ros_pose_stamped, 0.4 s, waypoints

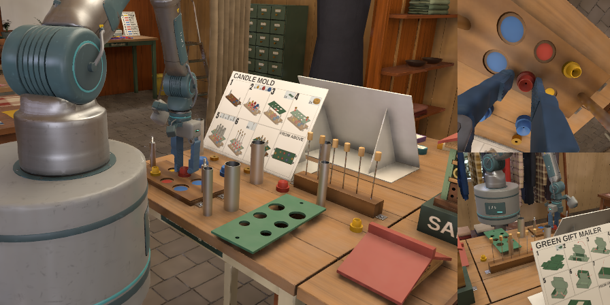R 334 419 40, -1 0 -100, -64 77 1, 36. Base. Camera 60 -791 522, 31 89 -33, 95 -32 3
pose: {position: {x: 0.3344, y: 0.4190, z: 0.0398}, orientation: {x: 0.338, y: -0.941, z: -0.002, w: 0.003}}
gripper: {position: 0.0365}
base: {forward: 0.0000, left: 0.0000, turn_left: 0.000}

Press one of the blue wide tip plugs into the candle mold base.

pose: {position: {x: 0.3502, y: 0.4205, z: 0.0861}, orientation: {x: 0.344, y: -0.939, z: 0.001, w: 0.003}}
base: {forward: 0.0000, left: 0.0001, turn_left: 0.000}
